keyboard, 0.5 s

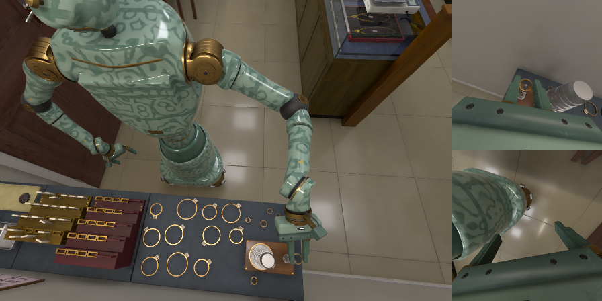R -633 1104 448, 24 97 8, -87 25 -43, 110. L 177 647 -47, 7 59 -81, -100 0 -8, 26. Base. Camera 1650, -3 92 40, 100 4 0

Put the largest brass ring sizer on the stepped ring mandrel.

L> a2 f22 s9 x6
